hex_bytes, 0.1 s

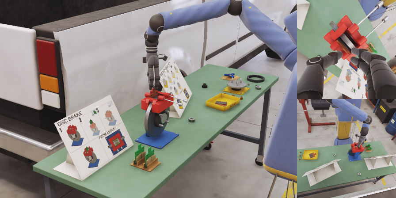R 20 806 2156, 2 99 -14, 21 -14 -97, 24, tips 0 -23 177, 15 23 178, -15 23 178. Base. Camera 1125, 0 38 92, 100 0 0

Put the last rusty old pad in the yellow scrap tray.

8027EB85C800800800E4C8008218008007DF8008007DF800800800800
